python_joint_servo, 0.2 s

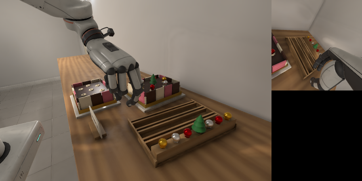R joints -13 -7 125 -61 64 74, 522 -13 921, 0 0 -100, 57 -82 0, 36, tips 21 38 176, 34 95 178, 9 95 178, -14 57 94, -30 55 84. Torso joints 395. Camera 438 -406 1121, 27 87 -41, 94 -33 -6
arm.servo_j([-0.225, -0.120, 2.185, -1.057, 1.117, 1.300])
arm.gripper.move(0.036)
arm.move_thumb(0.021, 0.038, 0.176)
arm.move_index(0.034, 0.095, 0.178)
arm.move_middle(0.009, 0.095, 0.178)
arm.move_ring(-0.014, 0.057, 0.094)
arm.move_little(-0.030, 0.055, 0.084)
torso.move(0.395)

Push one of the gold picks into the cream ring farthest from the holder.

arm.servo_j([-0.124, -0.045, 2.116, -1.084, 1.154, 1.345])
arm.move_ring(-0.014, 0.057, 0.093)
arm.move_little(-0.030, 0.056, 0.084)
